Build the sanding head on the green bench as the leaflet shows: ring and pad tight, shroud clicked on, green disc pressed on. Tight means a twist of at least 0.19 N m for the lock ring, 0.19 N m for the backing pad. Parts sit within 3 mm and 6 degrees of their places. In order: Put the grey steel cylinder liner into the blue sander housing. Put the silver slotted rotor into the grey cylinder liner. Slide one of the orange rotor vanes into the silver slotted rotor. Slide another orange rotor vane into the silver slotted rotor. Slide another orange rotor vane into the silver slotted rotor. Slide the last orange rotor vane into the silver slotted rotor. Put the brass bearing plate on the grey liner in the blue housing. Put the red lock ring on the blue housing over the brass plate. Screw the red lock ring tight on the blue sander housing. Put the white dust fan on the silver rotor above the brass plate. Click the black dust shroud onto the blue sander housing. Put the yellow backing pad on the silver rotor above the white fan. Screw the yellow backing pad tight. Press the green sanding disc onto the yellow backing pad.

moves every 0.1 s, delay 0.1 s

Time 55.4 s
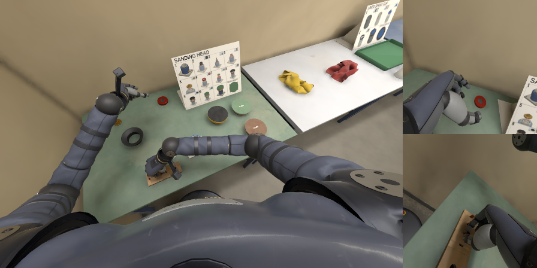C560 R448662285500600500408500462000t515536624i516557626m506543574r490540566l479540559e548609297 L429610368546566559579500439040t515491624i515416625m506457574r490460566l479461560e392607256

Rt500504500i501494499
Rt500504500
Rt501503499i501496499
Rt501507497i501492497m500500498r500500498l500500499
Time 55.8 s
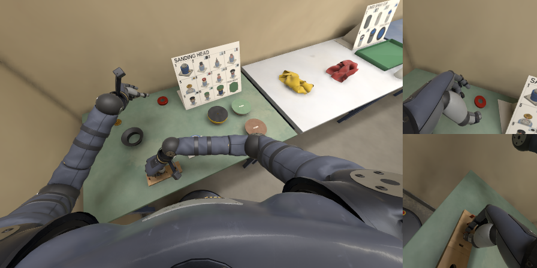C560 R448662285500600500408500462000t515539625i516554626m506543574r490540566l479540559e548609297 L429610368546566559579500439040t515491624i515416625m506457574r490460566l479461560e392607256

Rt501511495i502487495m500500497r500500497l500500497
Rm500500497
Rt501512496m500500497r500500497l501500497
Rm500500497r500500497
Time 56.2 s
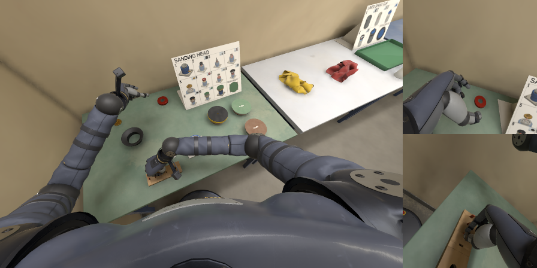C560 R448662285500600500408500462000t515539624i516552625m506543571r490540563l479540557e548609297 L429610368546566559579500439040t515491624i515416625m506457574r490460566l479461560e392607256

Rm500500497l501501498
Rm500500497r500500497l500501498
hold
R500498500m500500497r500501497l500500498
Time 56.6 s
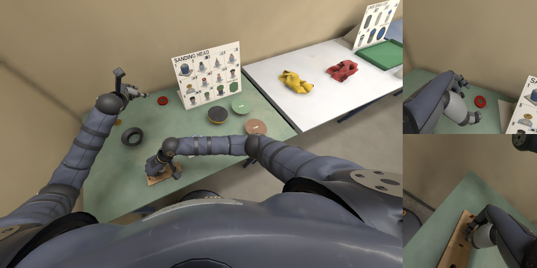C560 R448662285500600500408500462000t515539624i516552625m506544567r490540560l479541554e548609297 L429610368546566559579500439040t515491624i515416625m506457574r490460566l479461560e392607256

R501487501
R504476503m500500497r500501498l500501498
R514472510
R524473519500501500500
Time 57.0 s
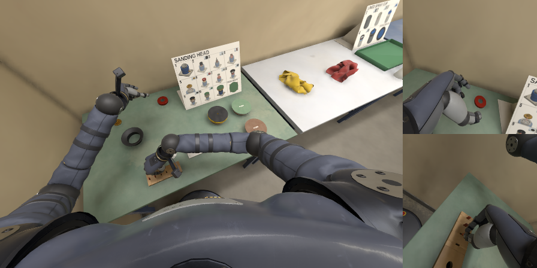C560 R449655286500600500408500461000t515539624i516552625m506544564r490541557l478541552e549608299 L429610368546566559579500439040t515491624i515416625m506457574r490460566l479461560e393607256

R532475526500502500500t502511496m500501499r500501499
R537477530500503500500
R539478531500503500500
R540478531499502500500
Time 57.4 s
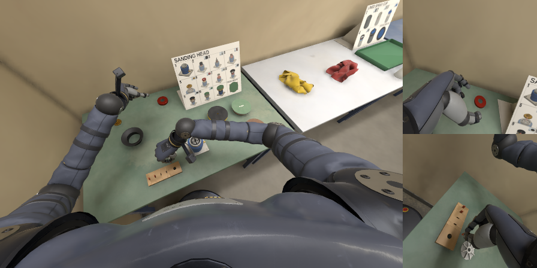C561 R464644298500600501406500465000t515539624i516552625m506544563r490542556l478542551e562602304 L429610368546566559579500439040t515491624i515416625m506457574r490460566l479461560e392607256

R539478531499502500500e537479507
R538478531500503499500
R536479529500503499500
R533482526
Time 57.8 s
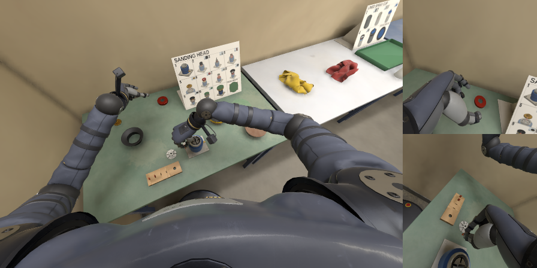C561 R481634311500600500405500469000t515539624i516552625m506545563r490542556l478542551e579593306 L429610368546566559579500439040t515491624i515416625m506457574r490460566l479461560e392607256

R526488521500501500500
R519494515500501500500
R511502508
R504509503
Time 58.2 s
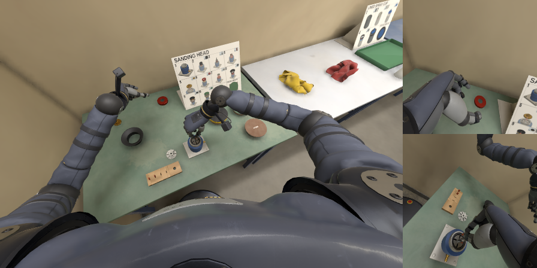C560 R492630319499600500405499470000t515539624i516552625m506545563r490542556l478542551e589588305 L429610368546566559579500439040t515491624i515416625m506457574r490460566l479461560e392607256

R500508500
R499503500
hold
hold
R499504499
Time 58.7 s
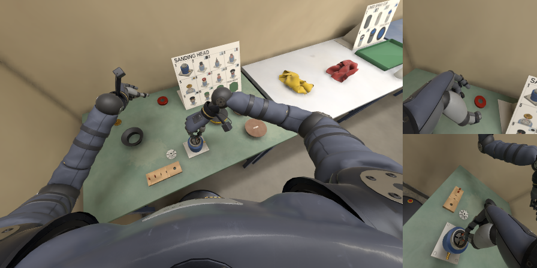C561 R492632320500600500405500470000t515539624i516552625m506545563r490542556l478542551e589589304 L429610368546566559579500439040t515491624i515416625m506457574r490460566l479461560e392607256

R498508499
R499513499
R500515500
R500515500
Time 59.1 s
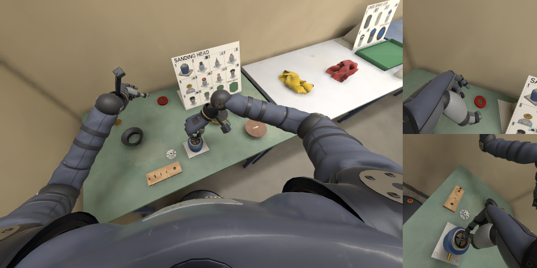C561 R492636319500600500405500470000t515539624i516552625m506545563r490542556l478542551e589590304 L429610368546566559579500439040t515491624i515416625m506457574r490460566l479461560e392607256

R500514500
R500510500
R500506500
hold
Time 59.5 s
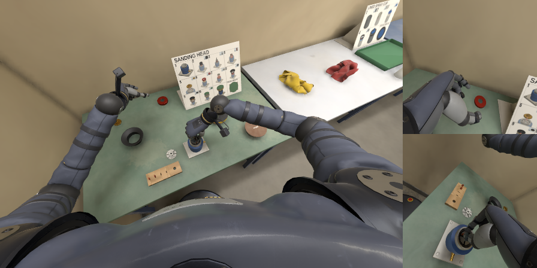C561 R492641319500600500405500470000t515539624i516552625m506545563r490542556l478542551e588592302 L429610368546566559579500439040t515491624i515416625m506457574r490460566l479461560e392607256

hold
hold
R500501500
R501502500
R500503500
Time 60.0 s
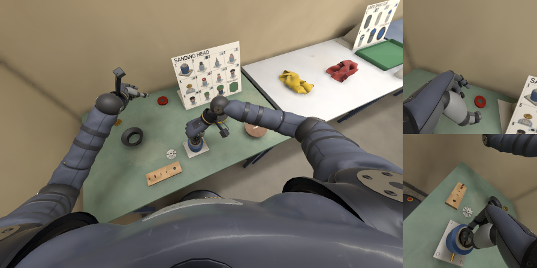C560 R492642319500600500405500470000t515539624i516552625m506545563r490542556l478542551e588593302 L429610368546566559579500439040t515491624i515416625m506457574r490460566l479461560e392607256

R500504500
R500504500
R500503500
R500502500
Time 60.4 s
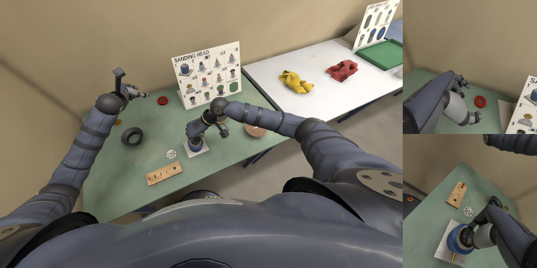C561 R492644320500600500405500470000t515539624i516552625m506545563r490542556l478542551e588593302 L429610368546566559579500439040t515491624i515416625m506457574r490460566l479461560e392607256

hold
hold
hold
R500504500
R500508500t502509497i501492497r500501500
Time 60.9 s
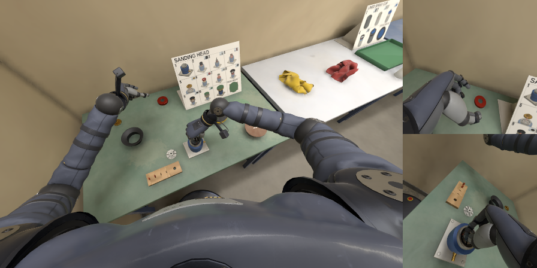C561 R492644320500600500405500470000t515539624i516552625m506545563r490542556l478542551e588594302 L429610368546566559579500439040t515491624i515416625m506457574r490460566l479461560e392607256

R500506499t501503499i501497499
R500502500t500499500i500501500r500499500
R500501500t500498500i500502500r500499500
Rt500497500i499503500
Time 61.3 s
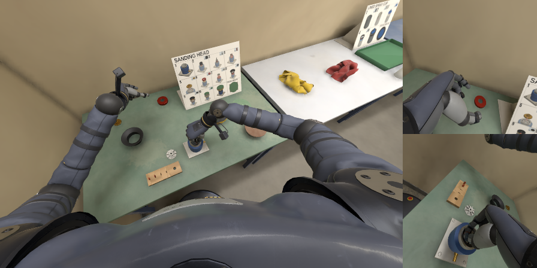C561 R492647319500600500405500470000t515539624i517553626m506545563r490542556l478542551e587594301 L429610368546566559579500439040t515491624i515416625m506457574r490460566l479461560e392607256

Rt500496500i499504500
Rt500494500i499508500m500500502r500500503l500499501
Rt500497500i499509499m500499507r500499504l501498505
Rt500497500i499508499m500499505r500499508l500499504
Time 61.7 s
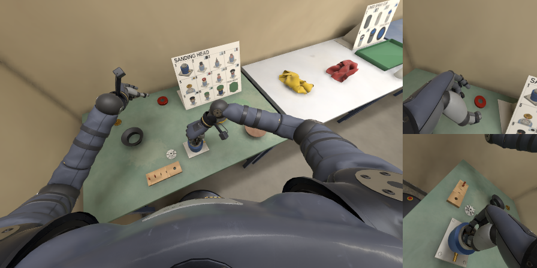C560 R492647319500600500405500470001t515535624i516557625m506545563r490541557l478541552e587595301 L429610368546566559579500439040t515491624i515416625m506457574r490460566l479461560e392607256

Ri499504501l500499503
R500497500i499505501m500500506r500500505l500499505
R500492499t501504499i500499500m500500505r500500502l501499503
R500484499t501509498i501493498m500500501r500500498l501500500
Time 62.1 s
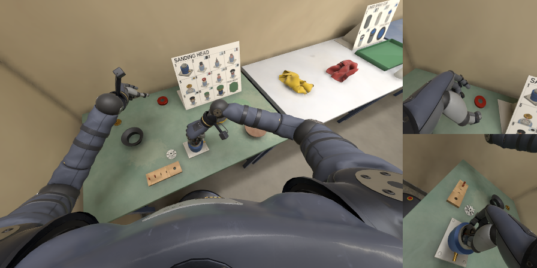C561 R492646320500600500405500470005t514533624i515563625m507543570r490540565l478539557e587594301 L429610368546566559579500439040t515491624i515416625m506457574r490460566l479461560e392607256

R500472500t501511497i501490497m500500497
R494470496i501493498r500500497l501500497
R484482488500499500500t500493502i499506502m500500503r500500502l500500502
R473496480500498500500t500496502i499503502m500500503l500500502
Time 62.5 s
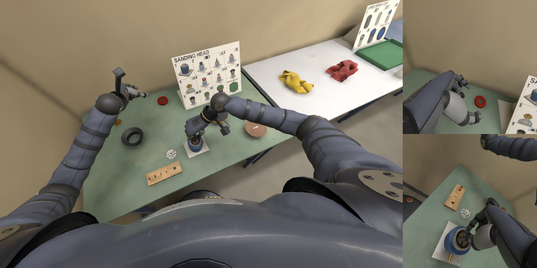C560 R491636319500600500405500470000t516542621i517555623m507543570r491540563l479539557e588591303 L429610368546566559579500439040t515491624i515416625m506457574r490460566l479461560e392607256

R465506474500498500500t499491503i499505502m499500504l500500503e472509507
R461512471500498500500
R461513471500498500500t500496501l500500501
R462513470500498500500
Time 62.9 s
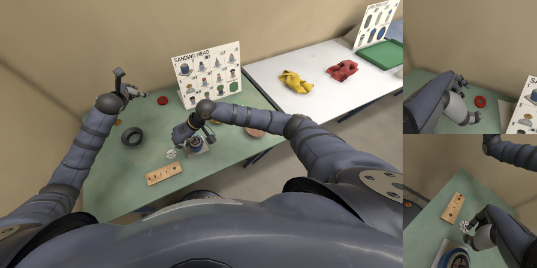C561 R477637309500600500405500467003t515534624i516561625m506543574r491540566l479539559e577595306 L429610368546566559579500439040t515491624i515416625m506457574r490460566l479461560e392607256

R462513470500498500500
R461513470500498500500
R461513471500498500500
R463513472
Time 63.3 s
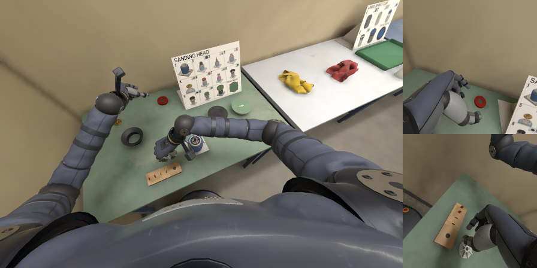C560 R459643296500600500407500464005t515533625i515561625m506543574r491540566l479539560e559601305 L429610368546566559579500439040t515491624i515416625m506457574r490460566l479461560e392607257

R467511475500499501500
R473511479501498501500
R481513485
R489514491
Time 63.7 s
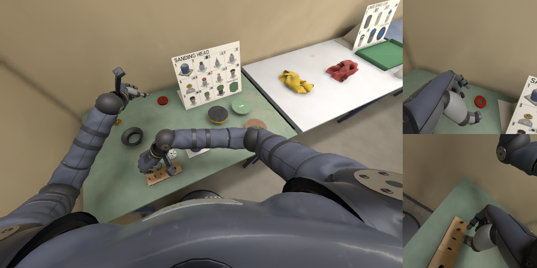C560 R445649285500600500407500462005t515533625i515561625m506543574r491540566l479539560e545605301 L429610368546566559579500439040t515491624i515416625m506457574r490460566l479461560e393607257

R496513496
R500510499
hold
hold
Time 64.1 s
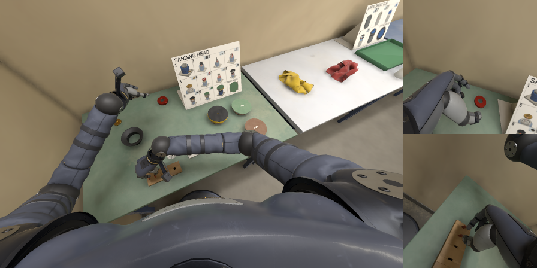C561 R442654282500600500408500462005t515533625i515561625m506543574r491540566l479539560e542607299 L429610368546566559579500439040t515491624i515416625m506457574r490460566l479461560e392607256

hold
R500507501
R500514501
R500514500
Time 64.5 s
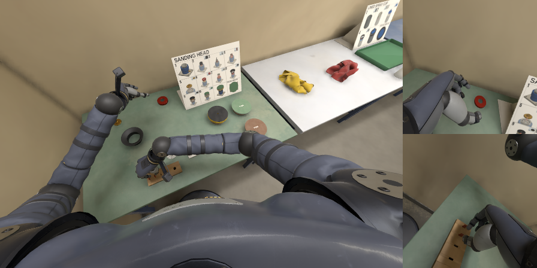C560 R442656283500600501408500462005t515533625i515561625m506543574r491540566l479539560e542607298 L429610368546566559579500439040t515491624i515416625m506457574r490460566l479461560e392607257

R500511500
R501508500
R500505500
hold
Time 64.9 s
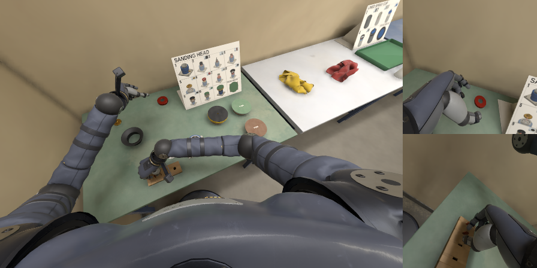C560 R442661283500600500408500462005t515533625i515561625m506543574r491540566l479539560e542609297 L429610368546566559579500439040t515491624i515416625m506457574r490460566l479461560e392607256

hold
Rt500505500i500497500
Rt500506500i500496500
Rt500506500i501496500
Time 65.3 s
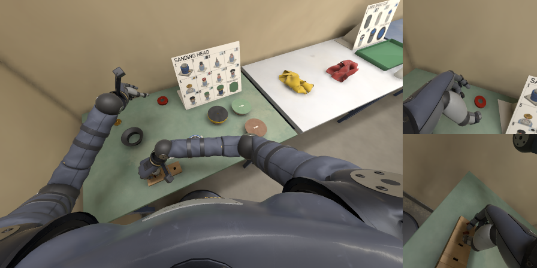C561 R442661283500600500408500462002t515535625i516560625m506543574r491540566l479539560e542609296 L429610368546566559579500439040t515491624i515416625m506457574r490460566l479461560e392607256

Rt500506500i501495500
Rt500505499i501496500
Ri500495500
Rt500504499i500498499
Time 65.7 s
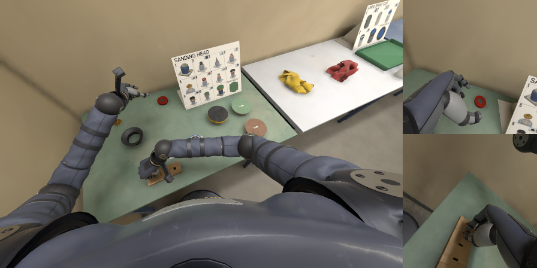C560 R442661283500600500408500462000t515540625i516556626m506543574r491540566l479539560e542609296 L429610368546566559579500439040t515491624i515416625m506457574r490460566l479461560e392607256

Rt501508497i501493497m500500498r500500499l500500499
Rt501512496i502490496m501500497r500500497l500500497
Rt501512496i502489496l501500497
Rm500500497r499500497
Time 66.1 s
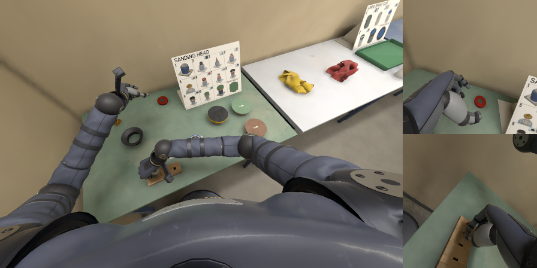C561 R442661283500600501408500462000t515542624i517555625m506543572r491540564l479539558e542609296 L429610368546566559579500439040t515491624i515416625m506457574r490460566l479461560e392607256

Rm500500497r499500497l501501498
Rm500500497l500500498
Rm500500497r500500497l500500498
Rm500500497r500501497l500500498
R500498500
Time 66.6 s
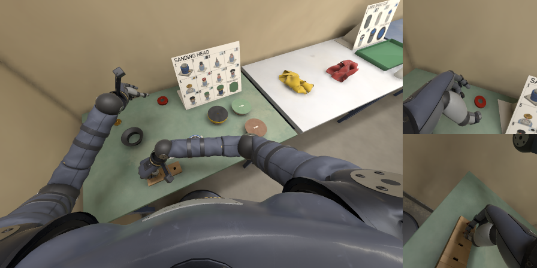C560 R442661283500600501408500462000t515542624i517555625m506543568r490540560l479539555e542609296 L429610368546566559579500439040t515491624i515416625m506457574r490460566l479461560e392607256

R501488500m500500497r500501498l500501498
R502478501499501500500
R506476505500505500500
R511480509500511500500m500501498r500501498l500501499
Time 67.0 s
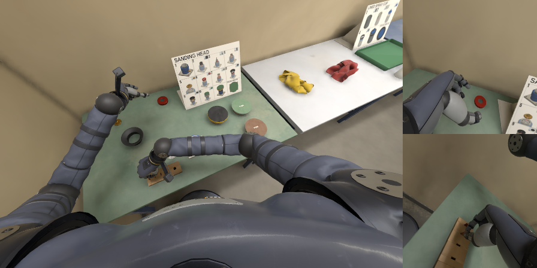C560 R442656283500600500407500462000t515542624i517555625m506544565r490541558l478540552e543608298 L429610368546566559579500439040t515491624i515416625m506457574r490460566l479461560e392607257

R517485513500515500500
R519489515500517500500
R520491516500518500500
R520491516500518500500
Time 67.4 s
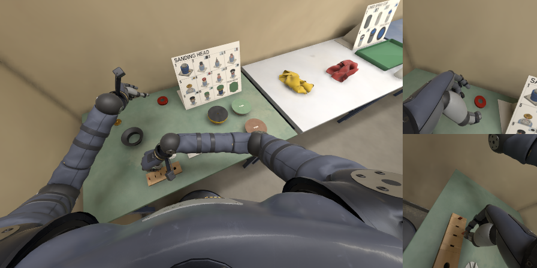C561 R449649288500600500402500482000t515542624i517555625m506545563r490542556l478541551e551608298 L429610368546566559579500439040t515491624i515416625m506457574r490460566l479461560e392607256

R520491516500518499500
R519491516500518499500
R520491516500518500500
R520491516500518500500
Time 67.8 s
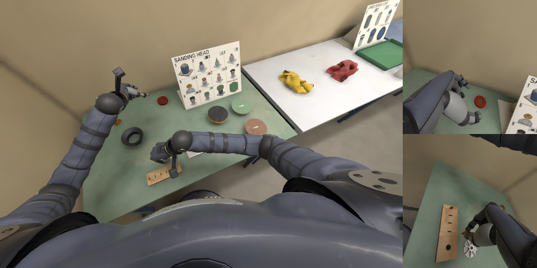C560 R457645295500600500401500510000t515542624i517555625m506545563r490542556l478541551e560610296 L429610368546566559579500439040t515491624i515416625m506457574r490460566l479461560e392607256

R520491516500518499500
R520491516500518499500
R519491516501518500500
R519491515501518500500
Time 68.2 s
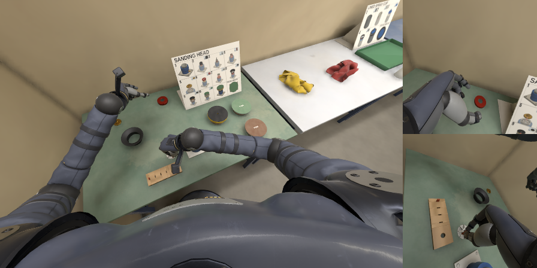C560 R466641303500600500407500537000t515542624i517555625m506545563r490542556l478541551e567611292 L429610368546566559579500439040t515491624i515416625m506457574r490460566l479461560e392607256

R520490516500518499500e510499497
R520490516500518499500
R519491516500518500500
R519491516500518500500
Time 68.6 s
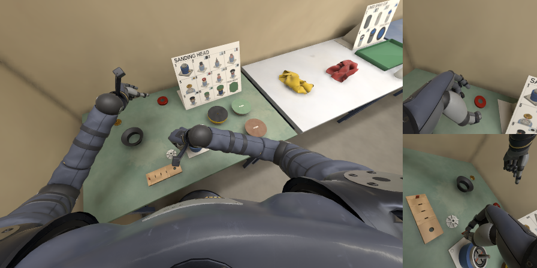C560 R475637310500600500421500561000t515542624i517555625m506545563r490542556l478541551e572612290 L429610368546566559579500439040t515491624i515416625m506457574r490460566l479461560e392607256

R520491516500518499500
R520491516500518499500
R519491516500518500500
R519491516501517500500
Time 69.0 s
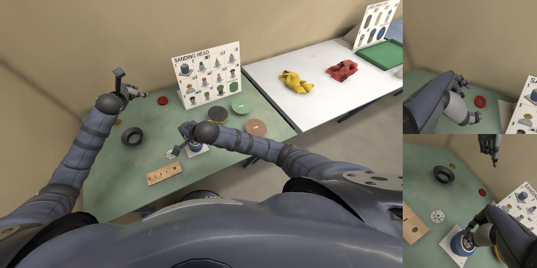C560 R484633317500600500441500581000t515542624i517555625m506545563r490542556l478541551e574612288 L429610368546566559579500439040t515491624i515416625m506457574r490460566l479461560e392607256

R518491515501516499500
R516492513500515499500
R512497510500512500500
R509502507500508500500
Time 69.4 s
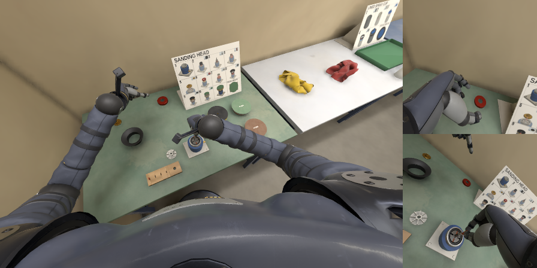C560 R492629323500600500463500593000t515542624i517555625m506545563r490542556l478541551e575613287 L429610368546566559579500439040t515491624i515416625m506457574r490460566l479461560e392607256

R505507504500504499500
R502509501t502510496r500501500
R500506500e503499500
R500502500
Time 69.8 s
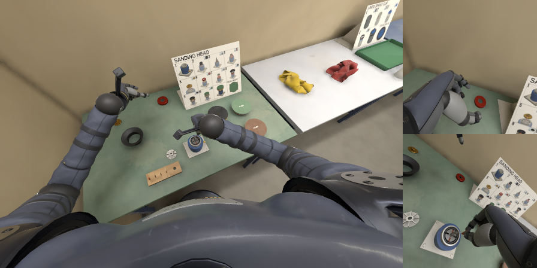C561 R494632325500600500470500595000t515542624i517555625m506545563r490542556l478541551e576613286 L429610368546566559579500439040t515491624i515416625m506457574r490460566l479461560e392607256

hold
hold
R499504499
R498509498500501500500
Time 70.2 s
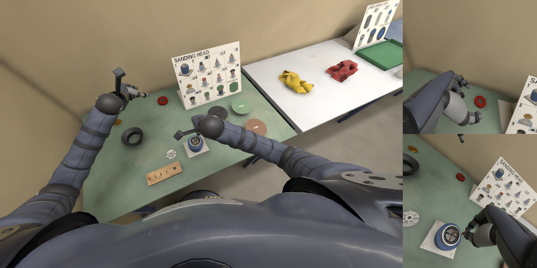C561 R495632325500600500470500595000t515542624i517555625m506545563r490543556l478541551e576613286 L429610368546566559579500439040t515491624i515416625m506457574r490460566l479461560e392607256

R498513499
R499515500
R500516500
R500514499
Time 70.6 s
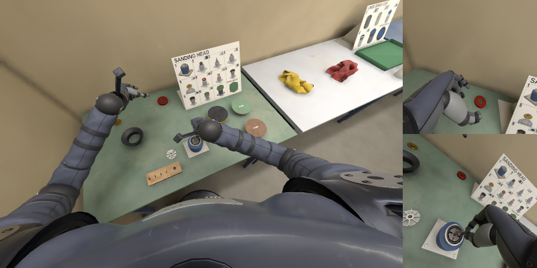C560 R494637325500600500471500596000t515542624i517555625m506545563r490543556l478541551e576614284 L429610368546566559579500439040t515491624i515416625m506457574r490460566l479461560e392607256

R500510499
R500506500
hold
hold
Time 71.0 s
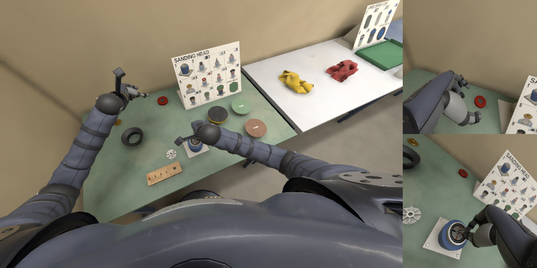C560 R494642325500600500471500596000t515542624i517555625m506545563r490543556l478541551e577615282 L429610368546566559579500439040t515491624i515416625m506457574r490460566l479461560e392607256

R501500500
hold
hold
R500501500
R500503500
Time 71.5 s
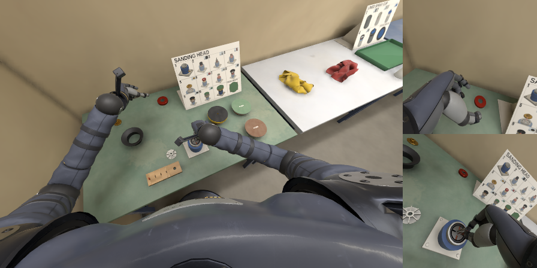C560 R494642325500600500471500596000t515542624i517555625m506545563r490543556l478541551e577615282 L429610368546566559579500439040t515491624i515416625m506457574r490460566l479461560e392607256

R500503500
R500503500
R500504500
R501504500
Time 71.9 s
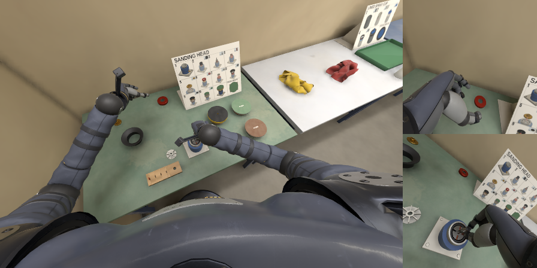C561 R494643325500600500471500596000t515542624i517555625m506545563r490543556l478541551e577615282 L429610368546566559579500439040t515491624i515416625m506457574r490460566l479461560e392607256

hold
hold
hold
R500504500
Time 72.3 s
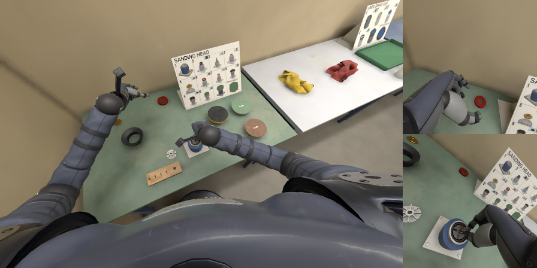C560 R494645325500600500471500596000t515542624i517555625m506545563r490543556l478541551e578615281 L429610368546566559579500439040t515491624i515416625m506457574r490460566l479461560e392607256

R500508499t502507498i501491497
R500507499t500502499i500497499
Rt500499500i500501500
Rt500498500i500502500
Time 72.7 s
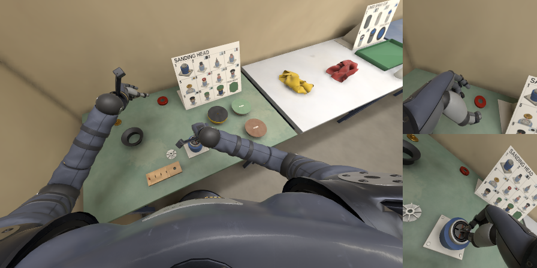C560 R494647325500600500471500596000t515541624i516555625m506545563r490543556l478541551e578616280 L429610368546566559579500439040t515491624i515416625m506457574r490460566l479461560e392607256

Rt500498500i500504500
Rt500496500i499505500
Rt500494500i499507500m500501503r500500503l500499501
Rm500499504r500499504l501498506
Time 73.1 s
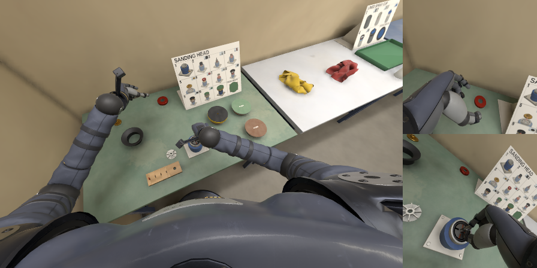C560 R494647325500600500471500596000t515537624i516559625m506545563r490543556l478541551e578616280 L429610368546566559579500439040t515491624i515416625m506457574r490460566l479461560e392607256

Rt500496500i499504500m500499508r500498507
R500499501m500500505l500499503
R500494501i499503501m500501504r500500503l500500502
R500487501i499501501m500500504r500499503l500500503
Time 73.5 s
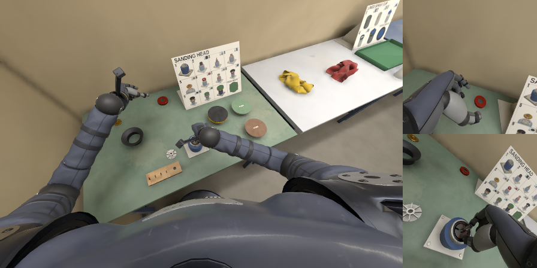C560 R494647325500600500471500596005t515533624i516562625m507544570r490541563l478539557e578616280 L429610368546566559579500439040t515491624i515416625m506457574r490460566l479461560e392607257

R499475500t500504499i500498499e497495511
R498467498500499500500t500499500i500497500r500500502e495494515
R492475493500493500500t500499500r500500501
R485488488500487500500
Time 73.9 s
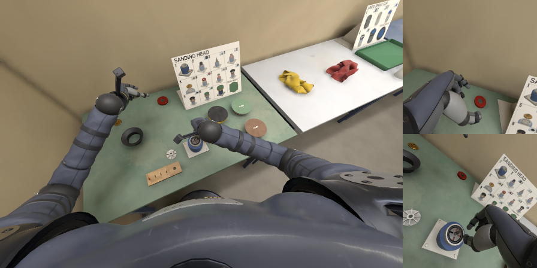C561 R493635324500600500469500595004t515534624i515562625m507544574r490540566l478539560e577614284 L429610368546566559579500439040t515491624i515416625m506457574r490460566l479461560e392607256

R481499485500484500500
R479504484500483500500
R478507483499482500500
R478507483499482500500
